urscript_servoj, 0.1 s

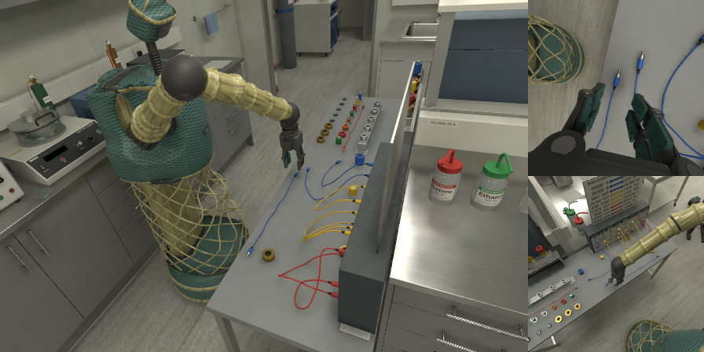R joints 132 27 42 120 -65 -50 -13, 622 -75 89, 1 4 -100, 99 -15 1, 47. Torso joints 614. Camera 915 -1163 875, -30 74 -60, 95 28 -12
servoj([2.2995, 0.4703, 0.7266, 2.0902, -1.1286, -0.8774, -0.2293])
rq_move(149)
set_torso([0.614])

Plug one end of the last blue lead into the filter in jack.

servoj([2.2976, 0.4694, 0.7243, 2.0907, -1.1314, -0.8738, -0.2279])
rq_move(204)
